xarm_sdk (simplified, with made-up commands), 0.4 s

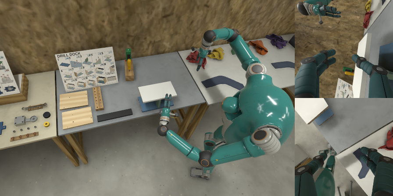R 378 -296 313, 0 0 -100, 0 -100 0, 84, tips 0 -51 146, 12 49 147, -12 50 147. L 533 -21 204, 5 -99 15, -6 -15 -99, 40, tips 0 29 145, 12 -28 146, -12 -27 147. Base. Camera 561 758 1235, 9 -58 -81, -97 -24 7
right.set_servo_cartesian([378.1, -296.5, 313.1, -179.8, -0.1, 0.1])
right.set_gripper_position(564)
right.move_thumb(0.0, -51.1, 145.7)
right.move_index(11.5, 49.4, 146.9)
right.move_middle(-11.5, 49.9, 146.7)
left.set_servo_cartesian([532.9, -21.0, 204.3, -81.4, -4.0, -177.6])
left.set_gripper_position(268)
left.move_thumb(0.0, 29.1, 145.1)
left.move_index(11.5, -27.9, 146.2)
left.move_middle(-11.5, -27.5, 146.7)
base.move(0.0, 0.0, 0.0)

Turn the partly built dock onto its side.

right.set_servo_cartesian([378.0, -296.5, 313.3, -179.8, -0.1, 0.1])
right.set_gripper_position(567)
right.move_thumb(0.0, -51.3, 145.7)
right.move_index(11.5, 49.6, 146.9)
right.move_middle(-11.5, 49.7, 146.7)
left.set_servo_cartesian([542.6, -6.3, 180.5, -79.8, -26.6, -175.7])
left.set_gripper_position(273)
left.move_thumb(0.0, 29.2, 145.0)
left.move_index(11.5, -28.3, 146.0)
left.move_middle(-11.5, -27.8, 146.8)
base.move(0.0, 0.1, 0.0)
